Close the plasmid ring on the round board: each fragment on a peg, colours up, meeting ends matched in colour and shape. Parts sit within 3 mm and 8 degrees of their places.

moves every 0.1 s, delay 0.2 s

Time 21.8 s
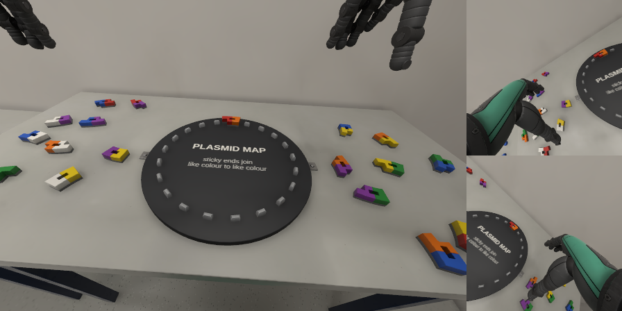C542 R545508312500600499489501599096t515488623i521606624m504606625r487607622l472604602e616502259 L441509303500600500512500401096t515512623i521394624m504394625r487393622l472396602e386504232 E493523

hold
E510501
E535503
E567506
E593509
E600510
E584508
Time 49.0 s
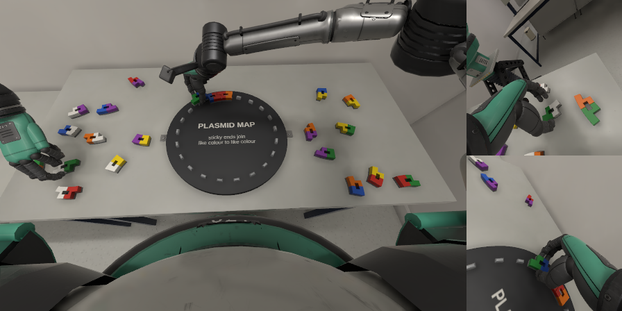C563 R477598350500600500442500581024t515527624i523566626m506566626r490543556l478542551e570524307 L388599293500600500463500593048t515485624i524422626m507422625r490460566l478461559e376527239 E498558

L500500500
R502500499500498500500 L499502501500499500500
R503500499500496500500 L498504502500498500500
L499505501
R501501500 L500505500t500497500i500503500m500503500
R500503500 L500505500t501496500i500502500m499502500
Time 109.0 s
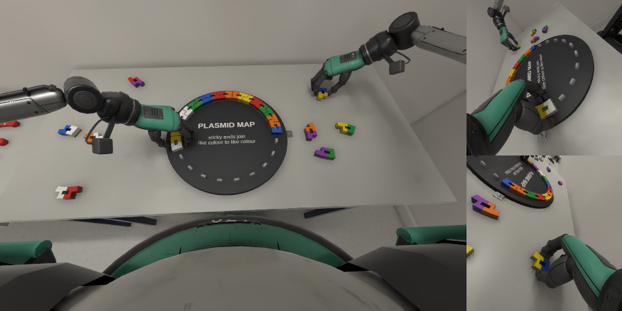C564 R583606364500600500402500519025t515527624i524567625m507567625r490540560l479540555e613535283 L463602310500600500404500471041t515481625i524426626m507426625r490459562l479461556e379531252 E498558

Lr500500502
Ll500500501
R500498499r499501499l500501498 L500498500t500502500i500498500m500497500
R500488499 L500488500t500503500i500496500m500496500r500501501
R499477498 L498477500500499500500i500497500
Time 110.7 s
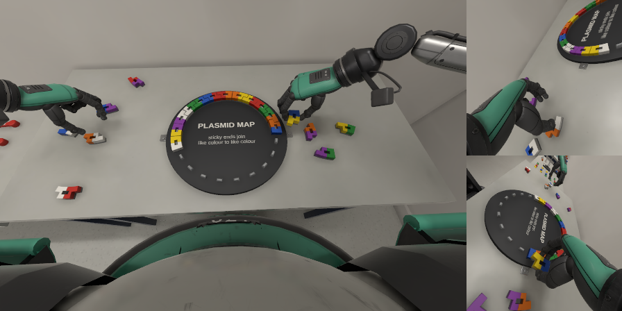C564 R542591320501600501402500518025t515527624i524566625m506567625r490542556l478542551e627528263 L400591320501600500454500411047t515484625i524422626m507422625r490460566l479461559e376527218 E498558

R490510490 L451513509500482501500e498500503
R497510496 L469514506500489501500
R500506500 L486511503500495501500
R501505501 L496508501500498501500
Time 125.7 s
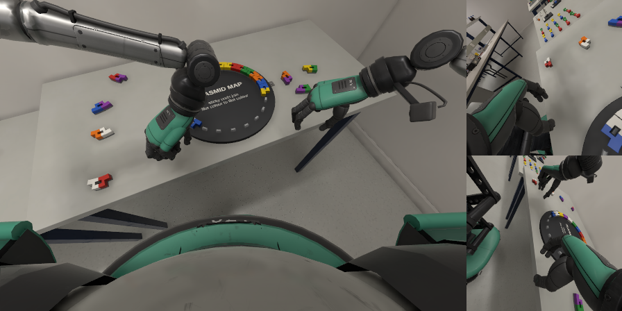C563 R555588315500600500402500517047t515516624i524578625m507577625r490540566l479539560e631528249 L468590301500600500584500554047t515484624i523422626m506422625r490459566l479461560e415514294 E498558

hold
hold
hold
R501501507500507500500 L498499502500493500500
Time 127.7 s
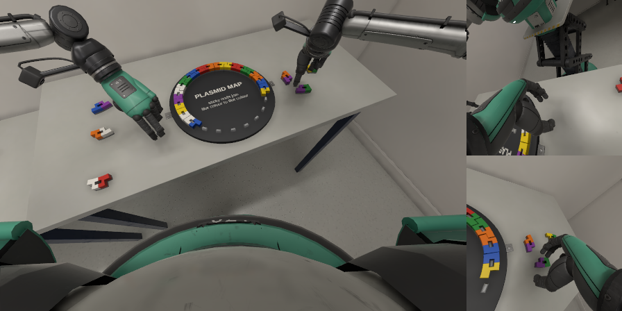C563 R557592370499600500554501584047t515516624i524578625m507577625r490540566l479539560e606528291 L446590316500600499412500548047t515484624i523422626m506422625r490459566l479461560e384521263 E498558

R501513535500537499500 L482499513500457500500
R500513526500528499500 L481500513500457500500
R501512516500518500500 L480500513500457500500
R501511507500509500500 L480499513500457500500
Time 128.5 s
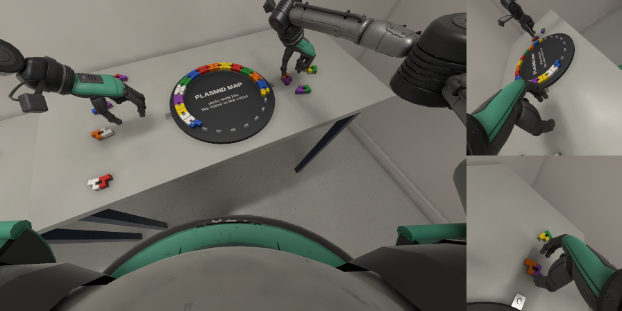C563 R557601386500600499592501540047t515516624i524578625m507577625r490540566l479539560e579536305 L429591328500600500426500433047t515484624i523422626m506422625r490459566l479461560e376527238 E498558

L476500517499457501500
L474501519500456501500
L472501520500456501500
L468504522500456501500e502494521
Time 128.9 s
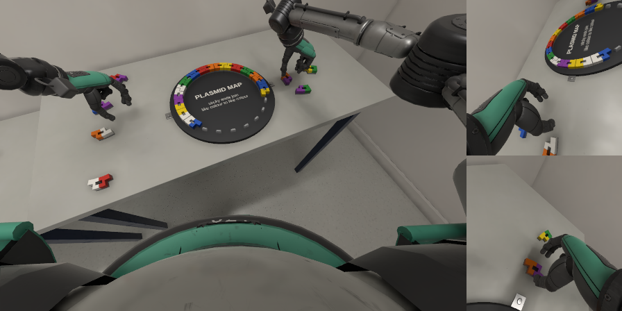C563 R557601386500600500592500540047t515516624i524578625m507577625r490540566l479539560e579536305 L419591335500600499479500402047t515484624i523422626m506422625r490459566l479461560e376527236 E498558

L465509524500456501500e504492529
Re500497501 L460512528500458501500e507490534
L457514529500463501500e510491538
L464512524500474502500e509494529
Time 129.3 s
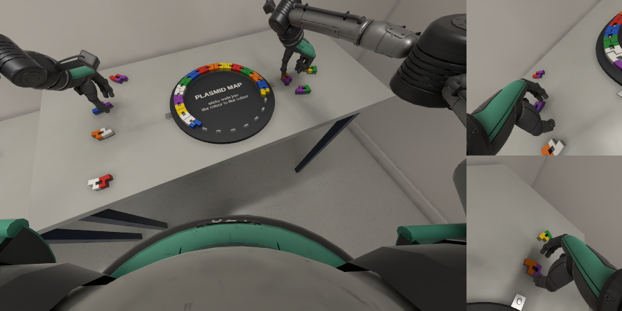C563 R557601386500600499592500540047t515516624i524578625m507577625r490540566l479539560e579535305 L405593345501600500538500408047t515484624i523422626m506422625r490459566l479461560e377524246 E498558

L475512516499486502500
L487511507
L496508502
L500505500
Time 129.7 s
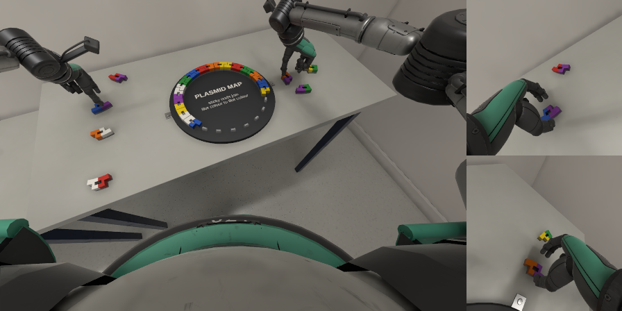C563 R557600386500600499592501540047t515516624i524578625m507577625r490540566l479539560e579535305 L394598352500600500560500420047t515484624i523422626m506422625r490459566l479461560e380523255 E498558

L500501500
hold
hold
hold
R495500499501499500500 L496500496501497500500
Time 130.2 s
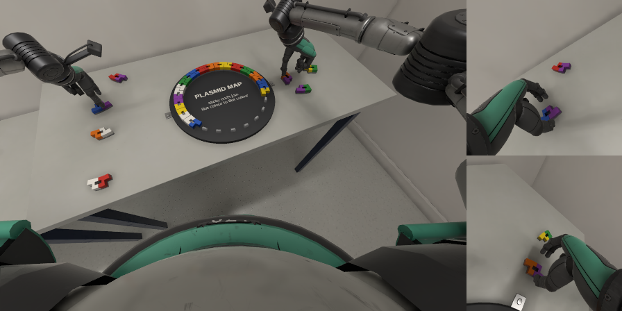C563 R557600386500600499592501540047t515516624i524578625m507577625r490540566l479539560e579535305 L394600352500600499560500420047t515484624i523422626m506422625r490459566l479461560e380523256 E498558

R492500498 L493500493501495500500
R493503498500499499500 L494503493
R497506499t500502500i500497500m500498500 L498507497t500498500i500502500m500502500
R500510500t501505500i500498500 L500511499t500496500m500501500l500500499
R500512500t500503500 L501513500t501491499i500505499m500504499r500500498l500499498
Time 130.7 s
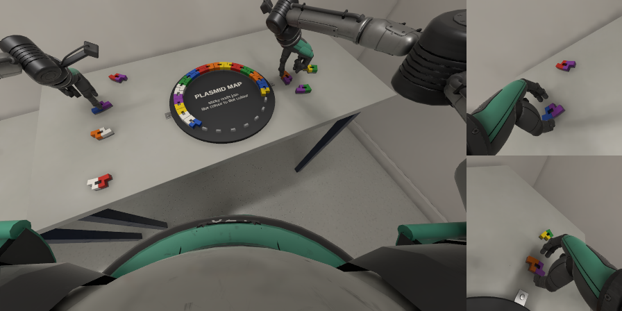C563 R555601386501600500591500541047t515516624i524578625m507577625r490540566l479539560e578536305 L392600350500600501563501423047t515484624i523422626m506422625r490459566l479461560e380524254 E498558

R500511500t500507500i500494500m500493500 L501511500t500496500i500505500m500504500r500500501l500499500
R500507500t500511500i500488500m500488500 L500507500t500493500i500509500m500509500
Ri500488500m500488500 Lt500491500i500511500m500511500l500500501
Rt500510500i500489500m500494500 Lt500490500i500511500m500511500
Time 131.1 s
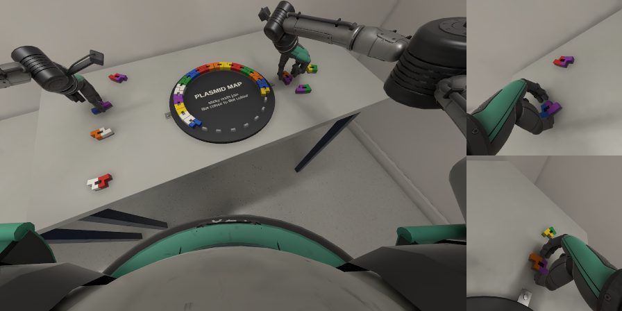C563 R555606385500600500591500541037t515521624i524573625m507573625r490540566l479539560e577538305 L392605350500600500563500422036t515478624i523427625m506426625r490459565l479460559e380525255 E498558

R500500500t500503499i499498499m499498499 Lt500499500i500501499m500501500
Rt501513496i499496498m499495497r500500498l500500498 Lt501491497i499504498m500501498r500500498l500500499
Rt502521493i498492497m499491496r500500497l501500497 Lt502482494i499507497m499505497r500500497l500500497
Rt503523493i499490497m500489496 Lt502477493i499511497m499508497l501500497
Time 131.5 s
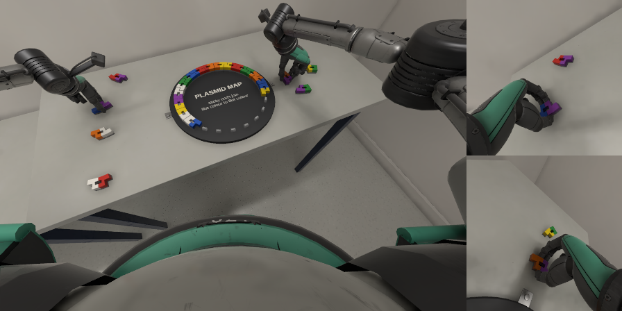C563 R555606386500600500591500541027t515525625i524566626m506567626r490540566l479539560e577538305 L392606350500600500563500422028t515476625i524433626m506433626r490459566l479461560e380525255 E498558

Rt502522493i498488497m500488496r500500497l501501497 L500498500t502480494m499509497r500500497
Rr500500497 L500488500t502479494i499513497m500510497r500500497l501499498
Rl500500498 L502477500l500500498
Rt502522493r500500497l500500498 L512472497500503500500r500500497l500500498
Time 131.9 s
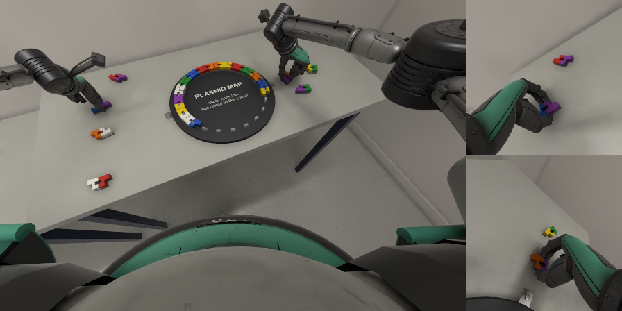C563 R555606386501600500591500541025t515527624i524567625m507566625r490540562l479539556e577538305 L392605350500600500563500423025t515473624i524433625m506432625r490459563l479460557e380525255 E498558

L525473494500508500500r500500497l500500498
Rr500501497l500501498 L543476489499514500500
L558479486499519499500r500499497l500499498e499494497
L566488483500521499500e501493502
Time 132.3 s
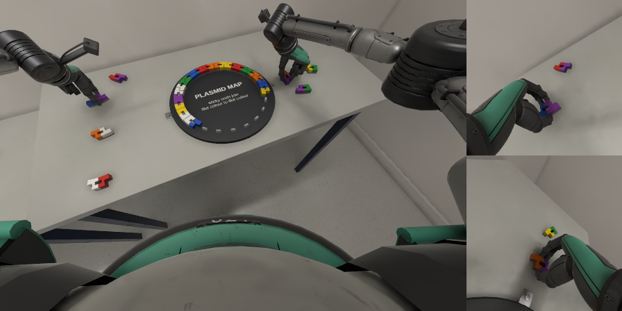C563 R555606386501600500591500541025t515527624i523566625m507566625r490540559l479540554e577538305 L399594348500600500557501418025t515473624i524434626m507433625r490459559l479460554e379524251 E498558

Rr499501498l500501498 L568495483500522500500
L568500483500522500500t503479493i498512496r499499499l500499498
L567500483499522500500
L567500483500521499500e510493523
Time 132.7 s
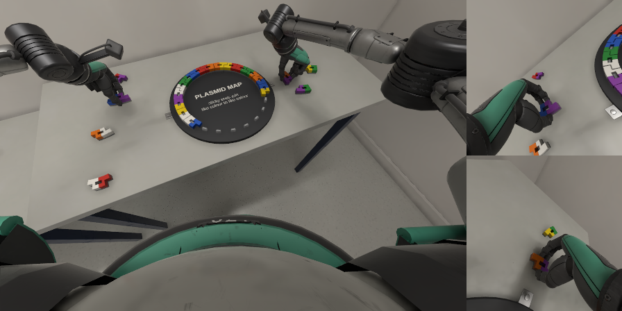C563 R555606386501600500591500541025t515527624i523566625m507566625r490542557l479541552e577538305 L425590342499600500531501405025t515473624i524434626m507433625r491459557l479459552e380522254 E498558

L567500483500521499500r500499499
L567500483500522500500
L567500483499522500500e521494534
L564502484499521499500e525493535
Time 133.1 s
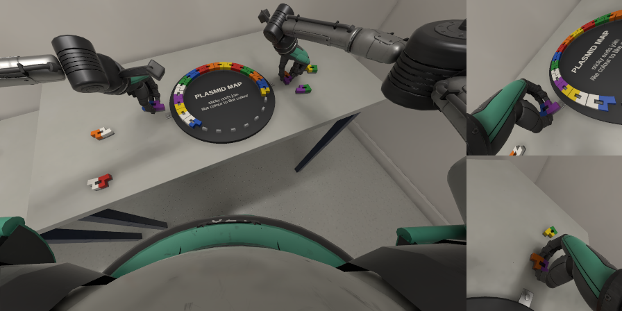C563 R555606386501600500591500541025t515527624i523566625m507566625r490542556l478541551e577538305 L453590335500600500501500400025t515473624i524434625m507433625r490458556l478458551e385519265 E498558

L558505486500519499500e527495533
L544509489500514499500
L528510493500509499500
L513512496
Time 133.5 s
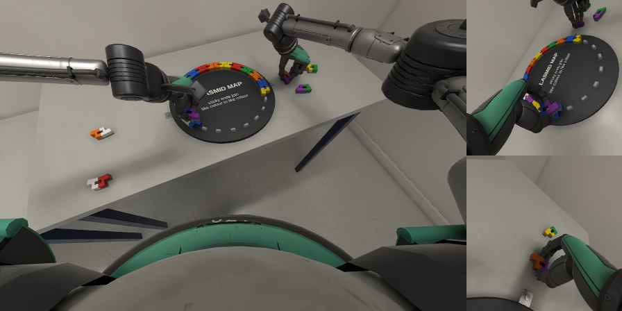C563 R555606386501600500591500541025t515527624i523566626m507566625r490542556l478541551e576538305 L479592328499600500472500404025t515473624i524434625m507433625r490457556l478458551e395517279 E498558

L503509499
L499506500501500500500
L499505500
hold
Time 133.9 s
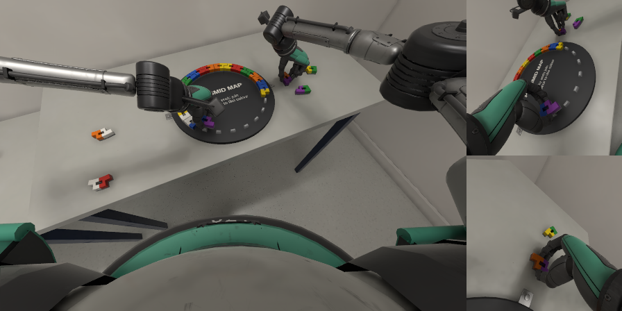C563 R555607386501600500591500541025t515527624i523566625m507566625r490542556l478541551e576538305 L484597327500600500467500406025t515473624i524434625m507433625r490457556l478458551e397520281 E498558

hold
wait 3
L499500499
L498500497
L497500495
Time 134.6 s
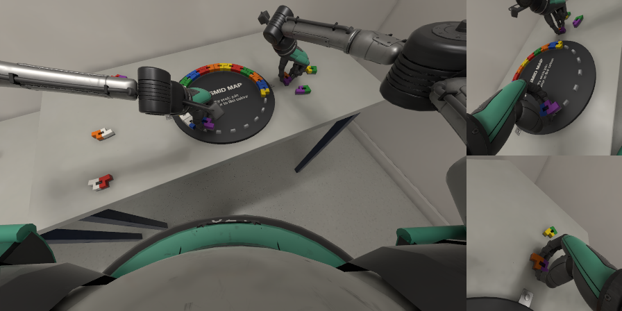C563 R555607386501600500591500541025t515527624i523566625m507566625r490542556l478541551e576538305 L484598327500600500467500406025t515473624i524434625m507433625r490457556l478458551e397520281 E498558

L497500496500499500500
L498501498
L500503499
L500504500
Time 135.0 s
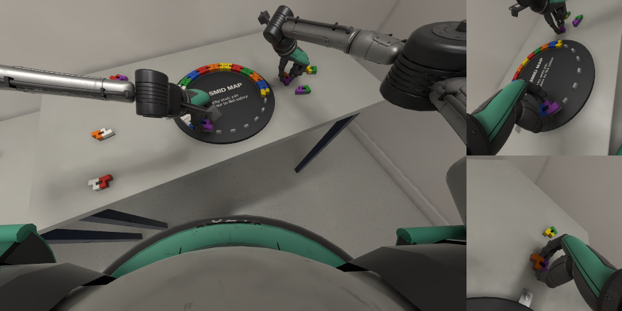C563 R555607386501600500591500541025t515527624i523566626m507566625r490542556l478541551e576538305 L483598326500600500468500405025t515473624i524434625m507433625r490457556l478458551e396521280 E498558

L500504500
Rt501522493i499489497r500501500 L500504500
L500505500
L500505500
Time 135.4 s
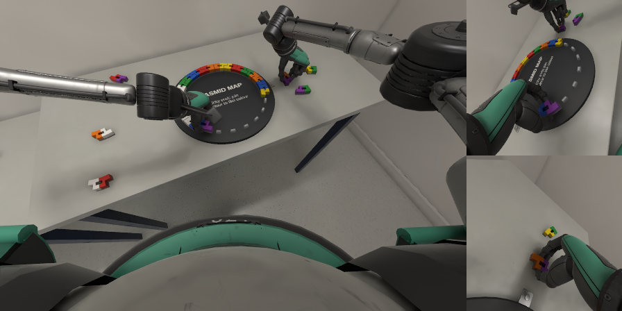C563 R555607386501600500591500541025t515527624i523566626m507566625r490542556l478541551e576538305 L482599326500600500468500405025t515473624i524434625m507433625r490457556l478458551e396522281 E498558

L500504500
L500504500
L500505500
L499505500
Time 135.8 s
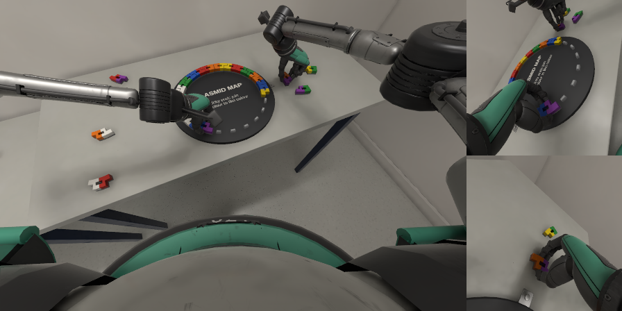C563 R555607386501600500591500541025t515527624i524566625m507566626r490543556l478541551e576538305 L483601326500600500468500405025t515473624i524434625m507433625r490457556l478458551e397523281 E498558

L499505500e502499502
L500504500
L501503500
hold
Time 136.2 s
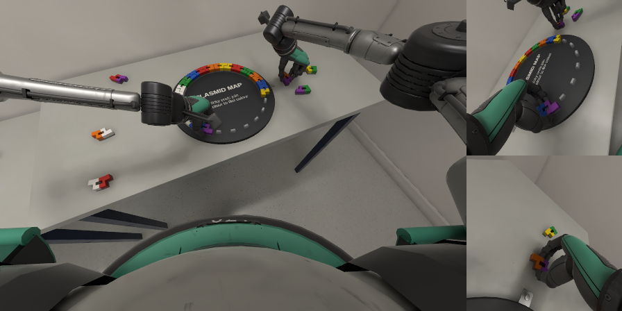C563 R555606386501600500591500541025t515527624i524566625m507566626r490543556l478541551e577538305 L482603326500600500468500405025t515473624i524434625m506433625r490457556l478458551e397523282 E498558

hold
Lt503479494i498511497
L500501499t502490498i499505499m500504499
R500500500 L500499499t500501500i501500500m500500501
Li500499500m500499500
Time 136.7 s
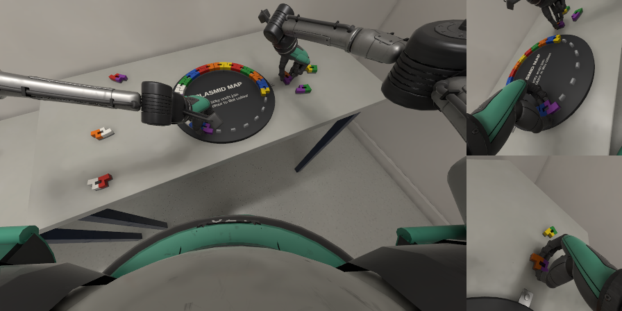C563 R555606386501600500591500541025t515527624i524566625m507566626r490543556l478541551e577538305 L482603326500600501468501405025t515474624i523434625m507433625r490457556l478458551e397522282 E498558

Lt500502500i500499500m500498500
Lt500502500i500498500m500498500
Lt500503500i500497500m500497500
Lt500505500i500493500m500495500r500502503l500501501
Lt500504500i500495500r500502506l500502505
Lr500501505l500502504
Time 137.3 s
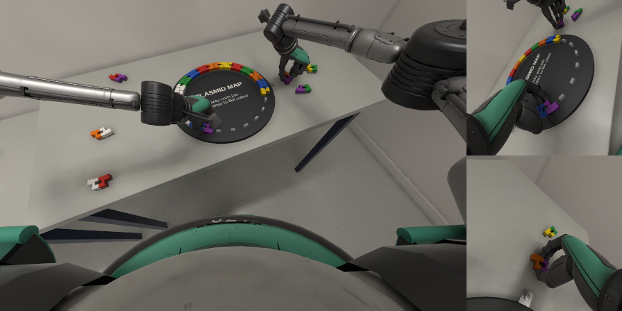C563 R555606386501600500591500541025t515527624i524566625m507566626r490543556l478541551e577538305 L482603325500600500468500405035t515478624i524429626m507429625r490458556l478459551e397522281 E498558

R500498500 L500498500t500502500i500498500m500498500r500500503l501501506
R500488500 L500490500t500504500i500496500m500496500r500500502
R500477499500499501500 L498480500r500500502l501500504
R496472496500493501500 L489474500500497500500r500500502l500500502
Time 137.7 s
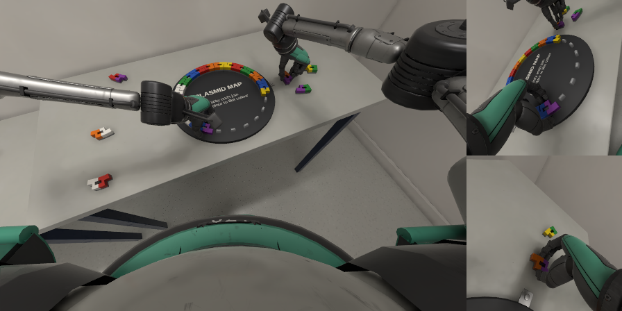C563 R555605386501600500591500541025t515527624i524566625m507566626r490543556l478541551e577537305 L482601325500600500468500405042t515482624i524425626m507425625r490459562l479461557e397522281 E498558

R492473491500484500500e523483494 L476475499499493500500r500500502
R486474485500472500500e532481490 L457480498499487500500r500500502l500500501
R482477480500463500500e538484485 L441486498500482500500
R479486477500458500500e538490482 L433493498500480500500r500500502
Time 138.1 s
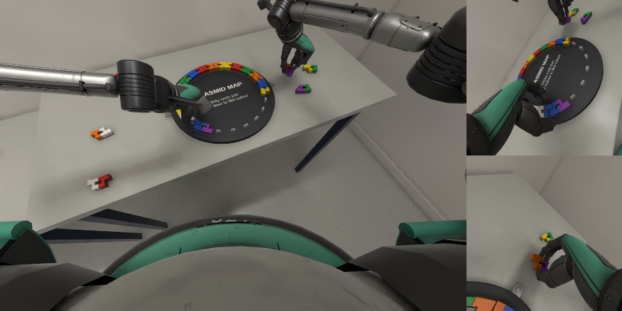C563 R552594383500600500580500560025t515527624i524566625m507566626r490543556l478541551e586531302 L473592325500600500477500403047t515484624i524422626m507422625r490459564l478461559e390518272 E498558

R478494477501457500500e533495482 L431498498500479500500r500501501
R478499478500457500500e529498482 L432501498499479500500
R478500479500457500500e526499482 L432501498499479501500
R479501478500457500500e521500484 L432505498500480501500
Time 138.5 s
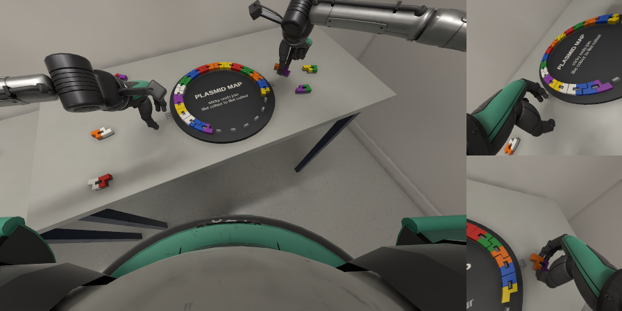C563 R543590373500600500532500595025t515527624i524566625m507566626r490543556l478541551e600528295 L445590325501600500506500400047t515484624i524422626m507422625r490460566l478461560e378523250 E498558

R479500478500457500500e518500485 L431509498500480501500
R478500478500456501500e514499488 L434513498500480501500
R478500478500456501500 L440514498500481500500
R479500479500457500500 L455514499500486500500
